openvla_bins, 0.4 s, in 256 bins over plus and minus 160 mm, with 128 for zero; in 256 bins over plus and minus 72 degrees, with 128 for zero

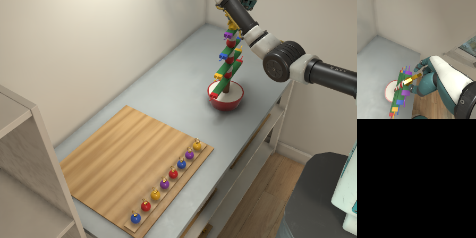R 204 -377 1305, -13 63 77, 70 -50 52, 25, tips 17 20 125, 21 75 126, 6 45 63, -10 43 56, -22 42 51. Base. Camera 1074, 0 -71 -70

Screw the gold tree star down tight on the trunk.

128 121 123 125 78 60 70 128 128 129 128 128 128 128 128 128 128 128 128 128 128 128 128 128 128
